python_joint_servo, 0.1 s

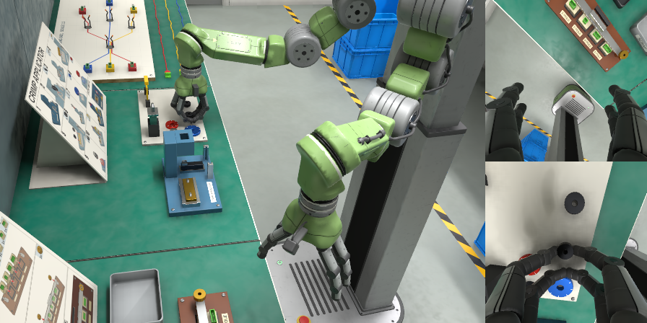R joints 14 -17 49 64 141 118 -60, 449 -287 823, 0 0 -100, -99 -12 0, 17, tips 18 -17 145, 18 16 145, -18 5 141, -18 -5 141. L joints 41 -20 84 50 119 149 -152, 386 461 997, -1 0 -100, 65 -76 0, 126, tips 18 74 147, 18 -74 147, -18 -74 147, -18 74 147. Torso joints 778. Base. Camera 682 970 1681, -24 -74 -62, -96 26 7
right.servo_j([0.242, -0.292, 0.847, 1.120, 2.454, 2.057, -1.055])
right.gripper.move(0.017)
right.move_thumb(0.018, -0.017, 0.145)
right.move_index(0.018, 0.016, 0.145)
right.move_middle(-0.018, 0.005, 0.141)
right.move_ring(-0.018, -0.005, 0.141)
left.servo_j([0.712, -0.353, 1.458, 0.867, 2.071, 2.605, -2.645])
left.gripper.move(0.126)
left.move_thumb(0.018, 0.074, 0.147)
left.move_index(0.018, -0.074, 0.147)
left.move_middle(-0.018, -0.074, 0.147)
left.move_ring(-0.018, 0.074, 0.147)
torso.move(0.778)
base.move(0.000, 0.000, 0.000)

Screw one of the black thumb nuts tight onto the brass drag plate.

right.gripper.move(0.003)
right.move_thumb(0.018, 0.008, 0.132)
right.move_index(0.018, -0.020, 0.125)
right.move_middle(-0.018, -0.018, 0.128)
right.move_ring(-0.018, 0.018, 0.128)
